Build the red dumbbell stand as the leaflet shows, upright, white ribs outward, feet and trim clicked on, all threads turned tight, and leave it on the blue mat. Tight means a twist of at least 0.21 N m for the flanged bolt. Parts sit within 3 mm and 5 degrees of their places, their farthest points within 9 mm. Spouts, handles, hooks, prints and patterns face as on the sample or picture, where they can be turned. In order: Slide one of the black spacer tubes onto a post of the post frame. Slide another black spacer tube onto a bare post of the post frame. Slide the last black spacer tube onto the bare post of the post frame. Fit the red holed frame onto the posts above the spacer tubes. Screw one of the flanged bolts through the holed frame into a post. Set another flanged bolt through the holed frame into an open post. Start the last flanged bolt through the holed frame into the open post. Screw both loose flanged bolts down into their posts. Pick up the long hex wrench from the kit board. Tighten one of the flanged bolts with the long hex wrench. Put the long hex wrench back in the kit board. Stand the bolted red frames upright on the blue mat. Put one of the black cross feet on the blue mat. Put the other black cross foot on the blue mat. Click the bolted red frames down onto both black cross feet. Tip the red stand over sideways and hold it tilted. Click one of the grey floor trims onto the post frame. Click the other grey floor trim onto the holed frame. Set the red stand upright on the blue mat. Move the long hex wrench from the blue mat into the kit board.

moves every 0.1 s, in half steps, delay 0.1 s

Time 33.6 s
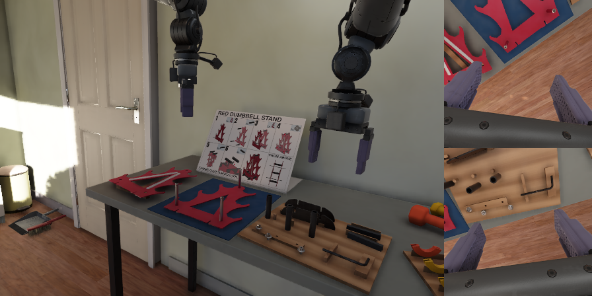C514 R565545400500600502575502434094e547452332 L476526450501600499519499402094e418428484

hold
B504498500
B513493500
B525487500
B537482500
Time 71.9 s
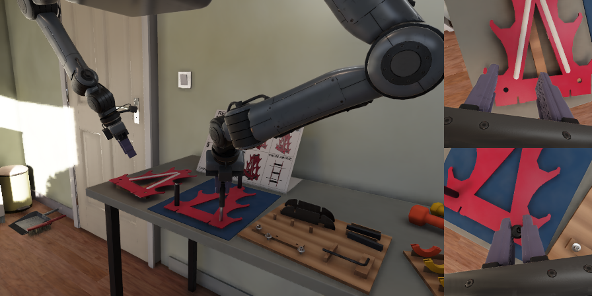C514 R504579436498586550600500505015e565493355 L418571503536591522553500415052e349446498

R499540498
R500526500498500501500
R500512500
hold
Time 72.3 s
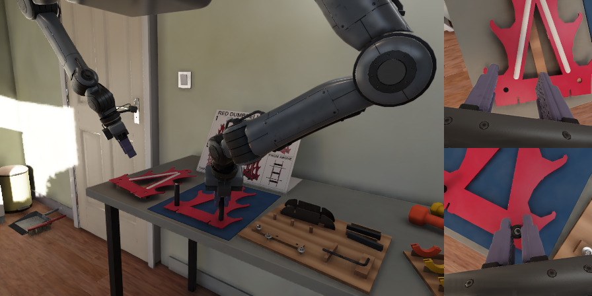C514 R503587436497587550600500505015e563495357 L418571503536591522553500415052e349446498

hold
R500500500500500500519
hold
hold
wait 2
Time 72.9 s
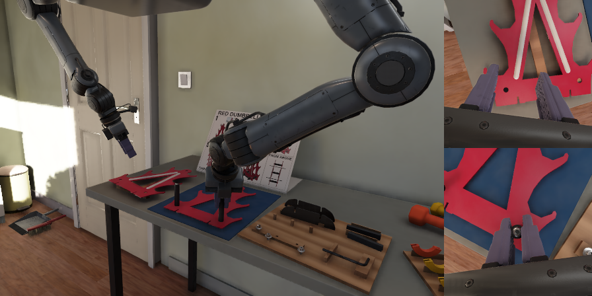C514 R503587436497587550600500505026e563495357 L418571503536591522553500415052e349446498

hold
R502498499 L500502500
R501490495 L503508501
R501482490 L505520501
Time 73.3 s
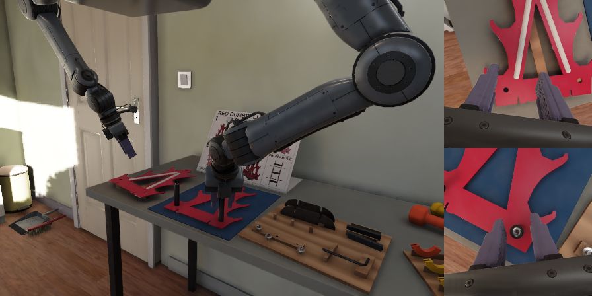C514 R504586435497587550600500505034e563494356 L418572503536591522553500415052e349447498

R501466478 L508538505
R503452470 L511556507
R513452467495500499500 L514572508
R522460470487500498500 L514580508
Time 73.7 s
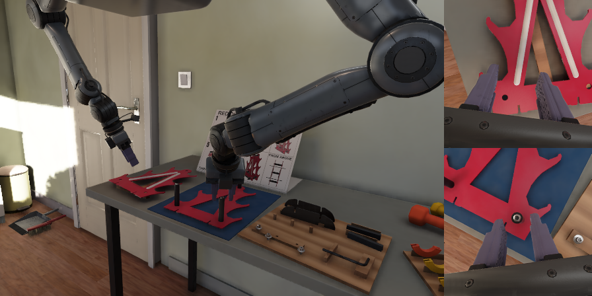C514 R505577429497588548600500505034e567490352 L420584504536591522553500415052e356456501

R533480478479502501500 L511570507
R545498482472502500500 L507554503
R550506486469502500500 L501534502
R548508487471502499500 L498520501
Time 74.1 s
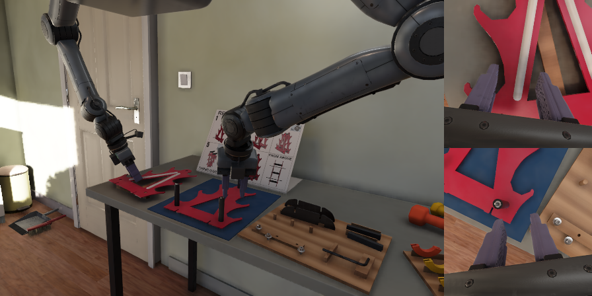C514 R514575425498595531600501504034e573484351 L422596505536591522553500415052e364466502

R547510486471502499500 L498514501
R549514484469502500500 L500508500
R553518484467502499500 L500502500
R547526486471502499500
